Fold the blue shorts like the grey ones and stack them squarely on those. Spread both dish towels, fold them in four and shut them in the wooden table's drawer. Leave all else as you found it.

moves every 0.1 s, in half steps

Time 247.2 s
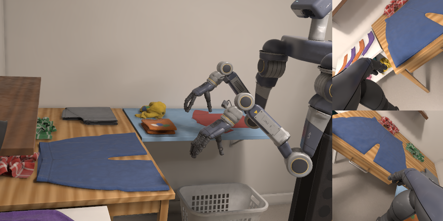C516 R550621687500600500403500474096t515488623i521606624m504606625r487607622l472604602e623628702 L551634581500600500597500526096t515512623i521394624m504394625r487393622l472396602e635632572

R502498499 L502498499
B503498500
B509494500
B518488500
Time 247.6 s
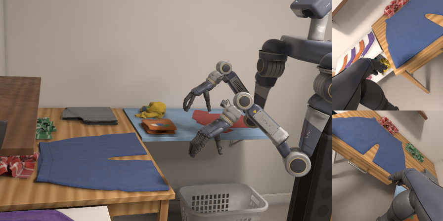C516 R549621688500600500403500474096t515488623i521606624m504606625r487607622l472604602e621628703 L550633581500600500597500526096t515512623i521394624m504394625r487393622l472396602e633632573

L496502501 B528483501
B536478501
B542473501
R498502501 B548470501
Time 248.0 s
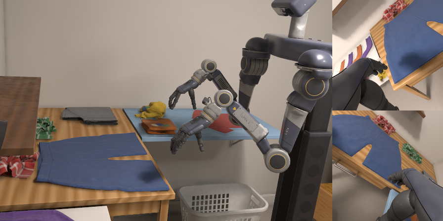C516 R528621694500600500403500474096t515488623i521606624m504606625r487607622l472604602e604628708 L530634587500600500597500526096t515512623i521394624m504394625r487393622l472396602e616632578

B552467501
B554466501
B554466501
B554466501
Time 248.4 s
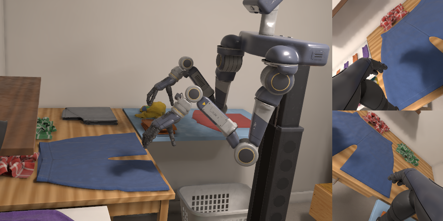C516 R500621702500600500404500473096t515488623i521606624m504606625r487607622l472604602e577628716 L502634595500600500596500526096t515512623i521394624m504394625r487393622l472396602e589632586

B552467501
B548470501
B542473501
B536477501
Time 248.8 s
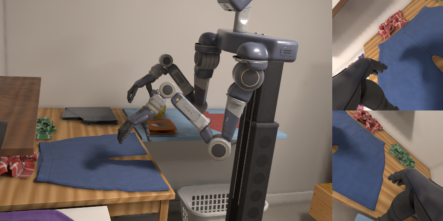C516 R476621709500600500404500473096t515488623i521606624m504606625r487607622l472604602e552628723 L479634602501600500596500527096t515512623i521394624m504394625r487393622l472396602e565632593

B528482500
B520488500
B511493500
hold
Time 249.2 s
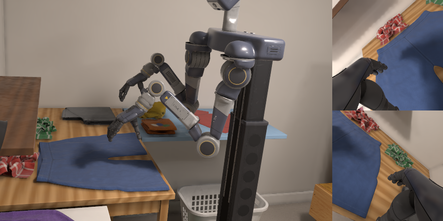C516 R468621711500600500404500473096t515488623i521606624m504606625r487607622l472604602e542628726 L470634604501600500596500527096t515512623i521394624m504394625r487393622l472396602e555632597

hold
hold
hold
hold
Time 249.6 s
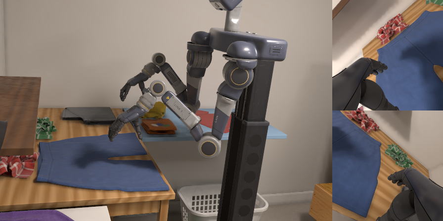C516 R469621711500600500404500473096t515488623i521606624m504606625r487607622l472604602e542628726 L471634604500600500596500527096t515512623i521394624m504394625r487393622l472396602e555632597

hold
hold
hold
hold
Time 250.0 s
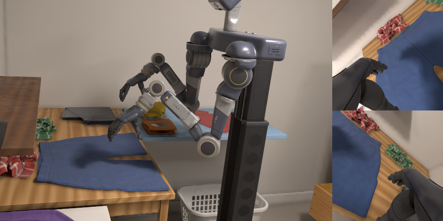C516 R469621711500600500404500473096t515488623i521606624m504606625r487607622l472604602e542628726 L471634604500600500596500527096t515512623i521394624m504394625r487393622l472396602e554632597

hold
R483500529500510500500
R466500557499522498500
R460498567499526496500
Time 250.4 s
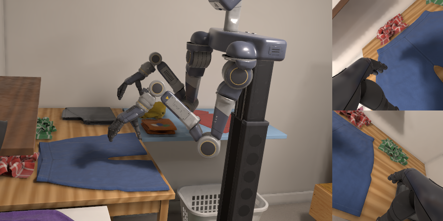C516 R464621719502600499401501484096t515488623i521606624m504606625r487607622l472604602e540627730 L471634604500600500596500527096t515512623i521394624m504394625r487393622l472396602e554632597

R461498569499526498500
R462500568501526498500
R462498566501526498500e482478534
R462498566499526498500e480476534
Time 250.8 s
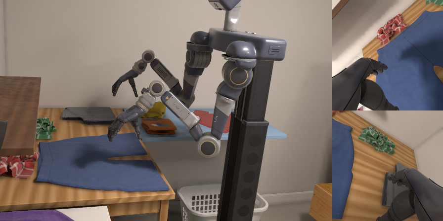C516 R454621735504600499400504503096t515488623i521606624m504606625r487607622l472604602e535622737 L471634604500600500596500527096t515512623i521394624m504394625r487393622l472396602e554632597

R462498566499526498500e479478530
R462498566502526499500e476478527
R462498566502526499500
R462498566501524498500
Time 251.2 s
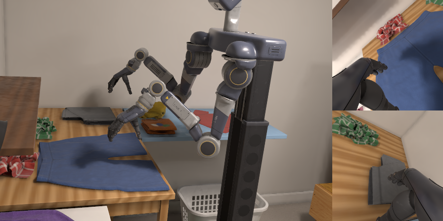C516 R445621750506600497403506523096t515488623i521606624m504606625r487607622l472604602e530617744 L471634604500600500596500527096t515512623i521394624m504394625r487393622l472396602e554632597

R462498566501524498500
R462500566499526498500
R462498566499526498500
R461498564501526498500e470466520
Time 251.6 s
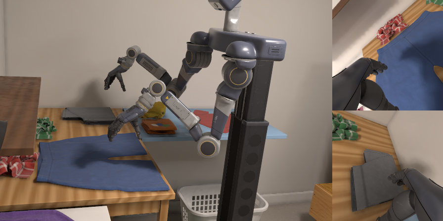C516 R436622765508600495409509542096t515488623i521606624m504606625r487607622l472604602e522611748 L471634604500600500596500527096t515512623i521394624m504394625r487393622l472396602e554632597

R465498561502524499500e472466518
R481498536502514499500
hold
hold
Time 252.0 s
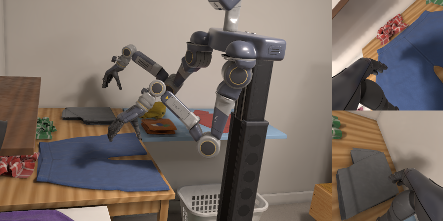C516 R432622772508600495414509550096t515488623i521606624m504606625r487607622l472604602e518606751 L471634604500600500596500527096t515512623i521394624m504394625r487393622l472396602e555632597

R503498497501500502500
R504498499
hold
hold
hold
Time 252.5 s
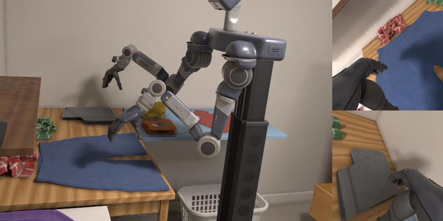C516 R432622772507600496414509550096t515488623i521606624m504606625r487607622l472604602e519606751 L471634604500600500596500527096t515512623i521394624m504394625r487393622l472396602e555632597

R505496497
hold
hold
hold
R501498498
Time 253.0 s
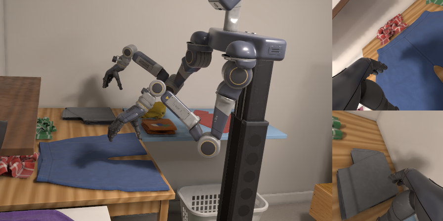C516 R433621772507600496414509550096t515488623i521606624m504606625r487607622l472604602e519606751 L471634604500600500596500527096t515512623i521394624m504394625r487393622l472396602e554632597

R499498496 B500500499
R498498492 B500500497
R495498489500498500500 B501500495
R494498485500496500500 B501500493
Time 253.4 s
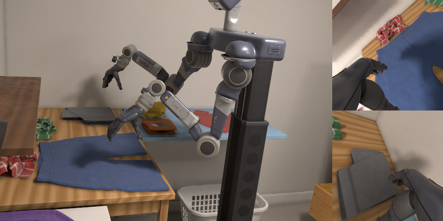C516 R432621772507600495414509550096t515488623i521606624m504606625r487607622l472604602e519606751 L470634605500600500597500526096t515512623i521394624m504394625r487393622l472396602e554632597

R489498482500496500500 B501500492
R488498480500496500500 B501501491
R488496478500496500500 B501501489
R484496473500494500500 B501501487
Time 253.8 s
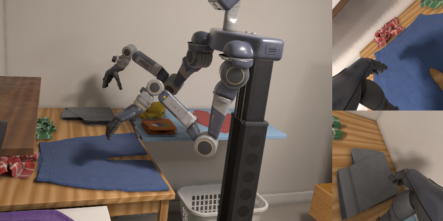C516 R432621771508600495414509550096t515488623i521606624m504606625r487607622l472604602e519606751 L468634608500600500597500523096t515512623i521394624m504394625r487393622l472396602e552632597

R482498472501494502500 B502500486
R481498470501494502500 B502500485
R479498466500494500500 B502500484
R476498465500494500500 B502501483
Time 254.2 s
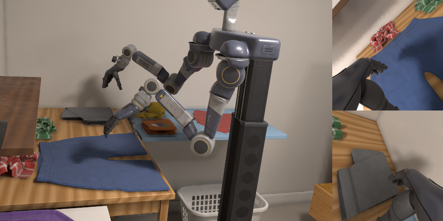C516 R432621771508600496414509550096t515488623i521606624m504606625r487607622l472604602e519605752 L465634614500600500598500518096t515512623i521394624m504394625r487393622l472396602e549632598

R476498463500492500500 B502501482
R475496461500492500500 B502501480
R474496457500492500500e481492497 B502501479
R472498458501492502500 B502501479
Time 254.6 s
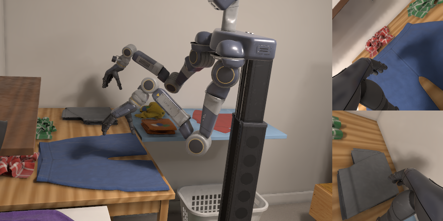C516 R432621771508600496414509549096t515488623i521606624m504606625r487607622l472604602e520604754 L463634619500600500599500513096t515512623i521394624m504394625r487393622l472396602e545632599

R472498456501492502500 B502501479
R471498454500490500500 B503501478
R469498454500490500500 B503500477
R469498453500490500500 B503500476
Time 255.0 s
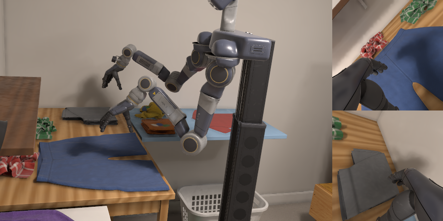C516 R432621771508600496413509549096t515488623i521606624m504606625r487607622l472604602e521603755 L459634627500600500600500505096t515512623i521394624m504394625r487393622l472396602e540632601

R469498453500490500500 B503501476
R469498453500490500500 B503501476
R468498451501490502500 B502501476
R468498451501492502500 B502501476
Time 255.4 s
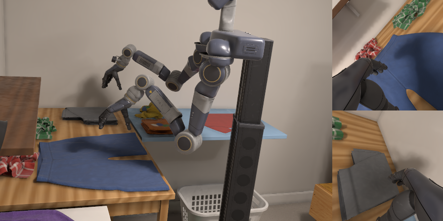C516 R432622771507600496413509549096t515488623i521606624m504606625r487607622l472604602e522602756 L457634635500600500600500497096t515512623i521394624m504394625r487393622l472396602e535632603

R470496452500492500500e475488492 B503501476
R470496452500490500500e474486495 B503501477
R469498453500490500500 B502501477
R469500453500490500500 B502501477
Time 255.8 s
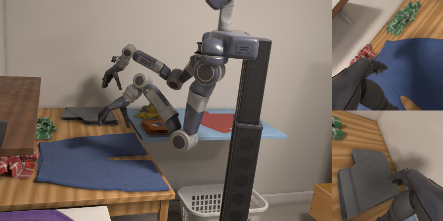C516 R432622771508600496413509549096t515488623i521606624m504606625r487607622l472604602e523599758 L455634644500600500600500490096t515512623i521394624m504394625r487393622l472396602e531632606

R472496456501492502500 B503501478
R472496458501492502500 B503501479
R472498458500492500500 B502500479
R474500459500492500500 B502500480
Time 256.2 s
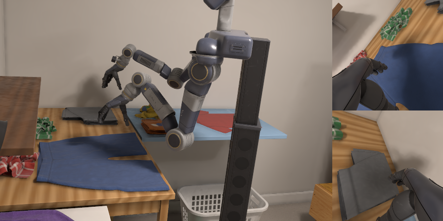C516 R432621771508600496414509549096t515488623i521606624m504606625r487607622l472604602e523598758 L453634651500600500599500484096t515512623i521394624m504394625r487393622l472396602e526632609

R477498463500492500500 B502501481
R477498463500492500500 B502501482
R477498463500492500500 B502501483
R479496468500494500500 B502500485
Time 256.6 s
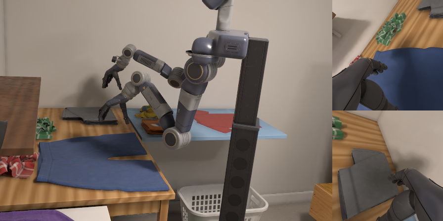C516 R432621771508600496413509549096t515488623i521606624m504606625r487607622l472604602e524597758 L453634657500600500598500478096t515512623i521394624m504394625r487393622l472396602e523632611

R480498472500496500500 B502500486
R483498474501496502500e486490495 B501500487
R487498476501494502500 B501501489
R490496480 B501501490
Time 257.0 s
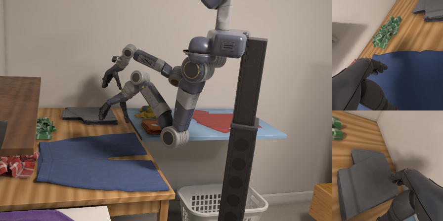C516 R432621771507600496413508549096t515488623i521606624m504606625r487607622l472604602e525596759 L453634662500600500597500475096t515512623i521394624m504394625r487393622l472396602e521632613

R490498480500498500500 B501500492
R491498484500498500500 B501500493
R495498489500498500500 B501500495
R496498493500498500500 B500500496
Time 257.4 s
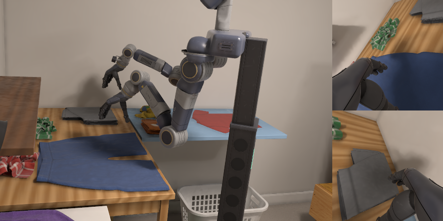C516 R432621771508600496414509549096t515488623i521606624m504606625r487607622l472604602e525595759 L452634664500600500596500473096t515512623i521394624m504394625r487393622l472396602e520632614

R498498494
hold
hold
R501498496
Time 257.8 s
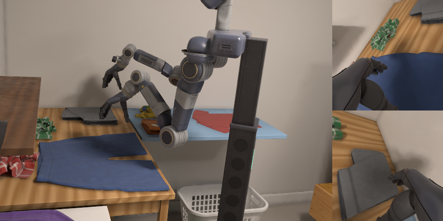C516 R432621771508600496413509549096t515488623i521606624m504606625r487607622l472604602e525595759 L453634664500600500596500472096t515512623i521394624m504394625r487393622l472396602e520632614

hold
hold
hold
R510504485501486502500t500506501i500494501m500493500r500493500l500495503 L486504495499504502500t500494501i500506501m500507500r500507500l500505503
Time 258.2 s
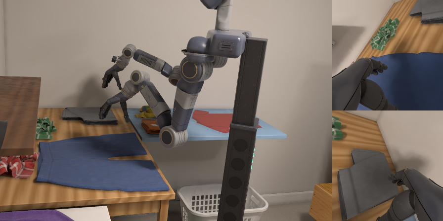C516 R432621771507600496413508548096t515488623i521605624m504606625r487606622l472604602e525595759 L452634664500600500596500472096t515512623i521395624m504394625r487393622l472396602e520632614

R517512473501472502500t500512501i500488501m500488500r500488500l500491505 L471508493495510505500t500489501i500512501m500512500r500512500l500509505
R519518470501468502500t500512501i500487501m500488500r500488500l500491504 L465510493495512505500t500488501i500513501m500512500r500512500l501509504
R519516470501468502500t500512500i500488500m500488500r500488500l501490504 L465510493495512503500t500487500i500512500m500512500r500512500l501510504
R519516470501468502500t500512500i500489500m500488500r500488500l501492503 L465510493495512505500t500488500i500511500m500512500r500512500l500508503
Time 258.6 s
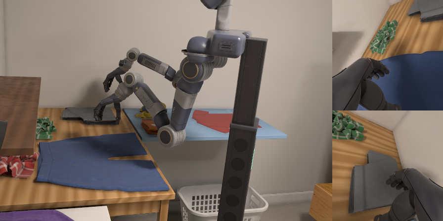C516 R436625764506600498404507525071t515503624i521589626m504590625r488590622l472592608e530600759 L444636663497600495593502463071t515496624i521411626m504410625r488409622l473408608e518631614

R519516470501468502500t500512500i500489500m500488500r500488500l500487502 L465510493495510505500t500488500i500511500m500512500r500512500l500513502
R519516470501468502500t500512500i500489500m500488500r500488500l500486501 L467510492493510506500t500488500i500511500m500512500r500512500l500514501
R519516470499468502500t500502500i500499500m500499500r500495500l500494500 L467510494495512505500t500498500i500501500m500501500r500506500l500506500
R519514470499468502500t501513498i500494499m500497499r500495500l500497499 L465512495495512505500t501487498i500506499m500503499r500505500l500503499
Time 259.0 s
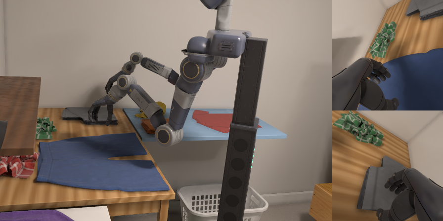C516 R440629758505600500400505501051t515514624i521580626m504580625r488578622l473579610e535605758 L436639662492599492589503455051t515486624i521420626m504420625r488422622l472421610e515631614

R519514472501470502500t500503500i500496500m500495500r500497500l500498500 L465510493495510505500t500497500i500504500m500505500r500503500l500502500
R519516470501468502500t500503500m500495500r500497500e515508500 L465510493495512505500t500497500m500505500r500503500l500502500
R519516470500468500500t500500501i500499500m500500501l500499500 L465510493495512505500t500500501i500501500m500500501
R519516470500468500500t501514498i500493499m500498499 L467510492495510505500t501486498i500507499m500502499
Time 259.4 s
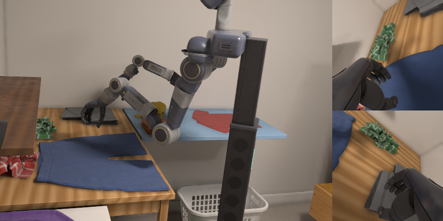C516 R443633752504600501403504476041t516520624i521574625m504577626r488575622l473577609e538607757 L427641661488599488585504448041t516480624i521426625m504424626r488425622l472423609e512629615

R519516470499468502500t499500500i500499500m500499500 L467510492495510505500t499500500i500501500m500501500
R519516470499468502500t499497500i500501500m500498500 L467510492493512506500t499503500i500499500m500502500
R519516470501470502500 L465510495495512505500
R519516470501470502500 L465510495495512505500
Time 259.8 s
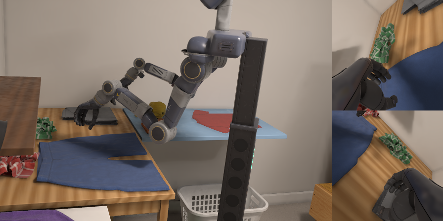C516 R447636747502600502410502456039t515520624i521574625m504575625r488575622l472577609e541610756 L420644660483598486581505441039t515480624i521426625m504426625r488425622l472423609e509628615

R519514472501468502500 L467510492495510505500
R519516472501468502500 L467510492495510505500
R519516470501468502500 L467510492495512505500
R519516470500468500500 L465510493495512505500
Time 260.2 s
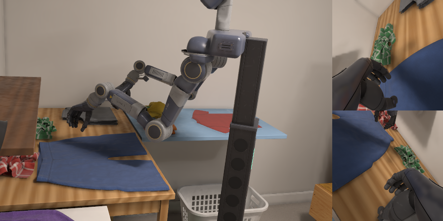C516 R451641740499600503426501433040t515520624i521574625m504574625r488575622l472577609e542611755 L411646658478596483574505433040t515480624i521426625m504426625r488425622l472423609e505627615

R519516470500468500500 L465510493495512505500
R519516470499468502500e501500502 L467510492495510505500
R521516471499468502500 L467510494493510506500
R520514474501470502500 L467510494495512505500
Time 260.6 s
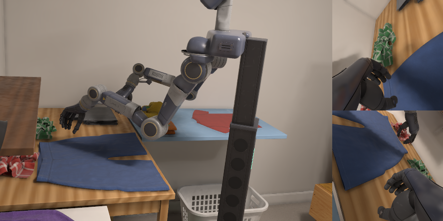C516 R454644734498600502442500419040t515520624i521574625m504574625r488575622l472577609e542612754 L404649657474595481569505428040t515480624i521426625m504426625r488425622l472423609e500625615

R519516470501468502500 L467510492495512505500
R519516470501468502500 L465510493495512505500
R519516472501468502500 L465510495495512505500
R519516472501468502500 L465510493495510505500
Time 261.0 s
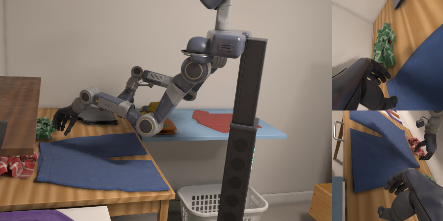C516 R459648727495600501466500406040t515520624i521574625m504574625r488575622l472577609e541613753 L395652656468593480561504421040t515480624i521426625m504426625r488425622l472423609e495622614

R519516472501468502500 L467510492495510505500
R519514470501468502500 L467510494495512505500
R519514470501470502500 L467508494495512505500
R519516472501470502500 L467510492495512505500
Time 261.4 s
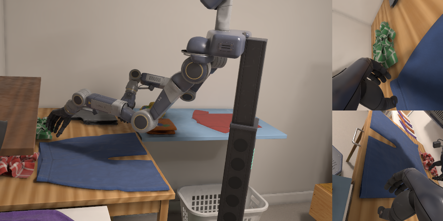C516 R462652721493600501490500400040t515520624i521574625m504574625r488575622l472577609e540613752 L386654655463590479554503416040t515480624i521426625m504426625r488425622l472423609e489618614

R519516472501468502500 L467510492495512505500
R519516472500468500500e485492500 L467510492493510506500
R517516473500468500500 L467510494493510506500
R517516473501468502500 L467510494495512505500
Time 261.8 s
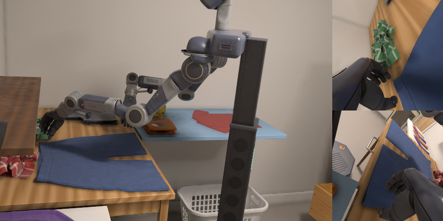C516 R466656716493600499512500401040t515520624i521574625m504574625r488575622l472577609e537612751 L379657653458588478547501412040t515480624i521426625m504426625r488425622l472423609e483612614

R518514474499470502500 L469508494495510505500
R512508484499482502500 L482504495499506504500
R507502494 L498500499501502502500
hold
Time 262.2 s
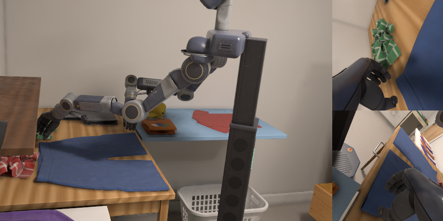C516 R468658712491600497526500403040t515520624i521574625m504574625r488575622l472577609e536613750 L374658653455587479543500410040t515480624i521426625m504426625r488425622l472423609e480609615

R502498499 L504496499
hold
hold
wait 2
L504496499
